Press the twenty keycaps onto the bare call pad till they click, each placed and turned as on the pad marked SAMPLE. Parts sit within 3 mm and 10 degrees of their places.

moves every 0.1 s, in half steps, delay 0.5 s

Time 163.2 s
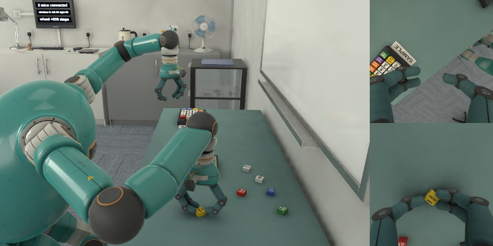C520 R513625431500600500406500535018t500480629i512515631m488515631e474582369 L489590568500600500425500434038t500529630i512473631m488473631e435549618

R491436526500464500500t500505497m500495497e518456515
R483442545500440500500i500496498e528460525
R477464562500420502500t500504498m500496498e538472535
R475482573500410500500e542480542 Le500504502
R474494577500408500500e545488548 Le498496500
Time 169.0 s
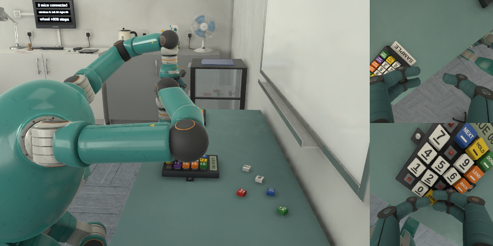C520 R490618490501600501564500423004t500489628i512510629m488510629e504570418 L489590568500600500425500434038t500529630i512473631m488473631e435548617

R500498498t500493503i500507502m500507502
R504488499t500485504i500514502m500514502
R512484499500504500500t500483503i500517502m500517502
R536484498500510500500
R569482499500516500500i500506500
R600486501500520500500
R621492500500524500500t500499499e500496502
R631498500500526500500e504498518
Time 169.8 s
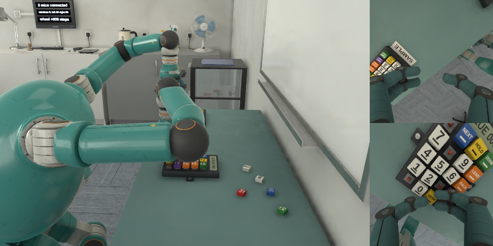C520 R491617490500600500564500423015t500483629i512515630m488515630e504569418 L489590568500600500425500434038t500529630i512473631m488473631e435548618

R633498500500528500500e504496526
R631502500500526498500e507500541
R629506501500526498500e508502554
R611518501500524498500e505504552
R582526501501518496500e505508544
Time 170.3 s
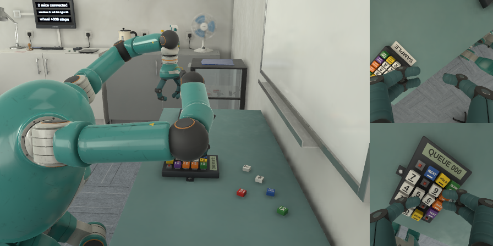C520 R512614490500600500551500414038t500472630i512527631m488527631e504568417 L489590568500600500425500434038t500529630i512473631m488473631e435549617

R549536500500512498500
R523532501
R507518503
hold
hold
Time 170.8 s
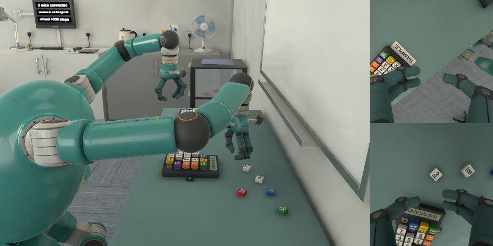C520 R546615490499600500528500404038t500472629i512527631m488527631e506568429 L489590568500600500425500434038t500529630i512473631m488473631e435548617

hold
hold
hold
R500512502500498500500t500506500i500495500m500495500
R501522504500496500500
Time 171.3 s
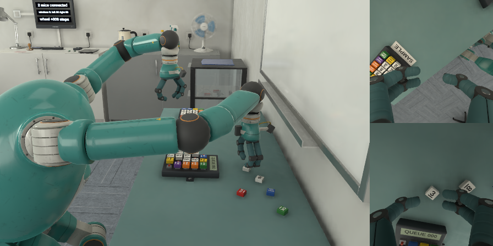C520 R553621490499600500523500403038t500472629i512527631m488527631e506571433 L489590568500600500425500434038t500529630i512473631m488473631e435548617

R501522504500496500500i500495500m500495500
R500514502i500495500m500495500
R500508502t500502500i500495500m500495500
Rt500502500i500495500m500495500
Rt500503500i500495500m500495500
Rt500504500i500495500m500495500
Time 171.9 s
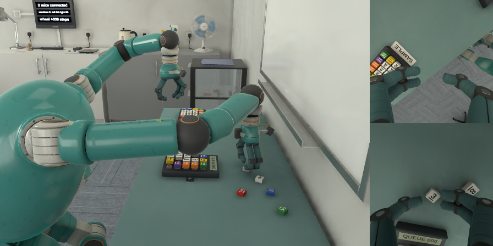C520 R553624491500600500525500403029t500476629i512523631m488523631e506573433 L489590568500600500425500434038t500529630i512473631m488473631e435548618

Rt500504500i500495500m500495500
Rt500501499i500498499m500498499
Rt500506496i500494496m500494496
Rt500511493i500491494m500491494
Rt500512493i500490494m500490494
